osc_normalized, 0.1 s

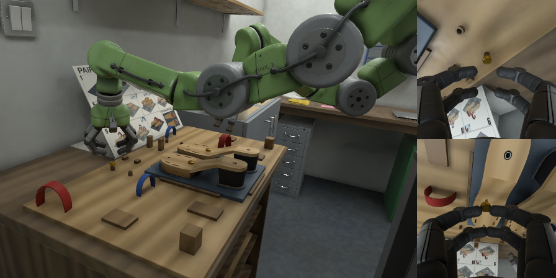R 421 -74 125, 22 4 -98, -22 98 -1, 9, tips 18 -13 131, 18 12 131, -18 6 129, -18 -6 130. L 672 111 59, 16 -16 -97, 71 70 0, 26, tips 19 21 131, 18 -21 131, -18 -21 131, -18 21 131. Base. Camera 155 671 365, 36 -87 -33, -91 -41 7

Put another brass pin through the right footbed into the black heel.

[-0.107, 0.021, -0.012, 0.001, -0.011, -0.089, 1.00, 0.000, 0.000, 0.000, 0.000, 0.000, 0.000, 0.000, 0.000, 0.000, 0.000, 0.000, 0.000, -0.002, 0.001, 0.001, 0.000, 0.000, 0.000, 0.59, 0.000, 0.000, 0.000, 0.000, 0.000, 0.000, 0.000, 0.000, 0.000, 0.000, 0.000, 0.000, 0.000, 0.000, 0.000]
